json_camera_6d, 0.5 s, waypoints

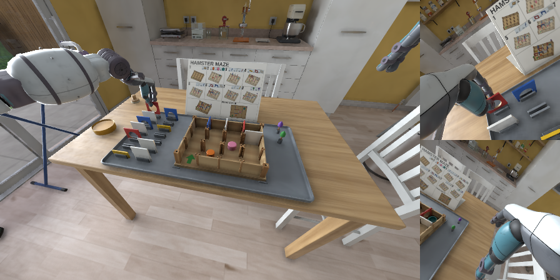R 449 -151 328, 0 74 67, 21 -66 73, 119, tips 21 -14 152, 30 130 154, 6 130 155. L -310 -199 774, 1 72 70, -20 68 -70, 0, tips 21 -47 152, 29 -68 154, 5 -67 154. Base. Head 12 42. Camera 476, 0 -74 -67
{"right": {"position": [0.449, -0.151, 0.328], "rotation": [-0.978, -0.139, 0.154, 0.208, -0.656, 0.726], "gripper": 0.119, "thumb": [0.021, -0.014, 0.152], "index": [0.030, 0.130, 0.154], "middle": [0.006, 0.130, 0.155]}, "left": {"position": [-0.310, -0.199, 0.774], "rotation": [0.979, 0.134, -0.155, -0.205, 0.684, -0.700], "gripper": 0.000, "thumb": [0.021, -0.047, 0.152], "index": [0.029, -0.068, 0.154], "middle": [0.005, -0.067, 0.154]}, "base": [0.000, 0.000, 0.000], "head": [0.209, 0.734]}

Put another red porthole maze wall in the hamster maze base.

{"right": {"position": [0.449, -0.151, 0.328], "rotation": [-0.978, -0.140, 0.154, 0.208, -0.657, 0.725], "gripper": 0.119, "thumb": [0.021, -0.014, 0.152], "index": [0.030, 0.130, 0.154], "middle": [0.006, 0.130, 0.155]}, "left": {"position": [-0.260, -0.236, 0.701], "rotation": [0.979, 0.133, -0.155, -0.204, 0.683, -0.701], "gripper": 0.000, "thumb": [0.023, -0.062, 0.148], "index": [0.030, -0.059, 0.151], "middle": [0.006, -0.062, 0.151]}, "base": [0.000, 0.000, 0.000], "head": [0.209, 0.734]}
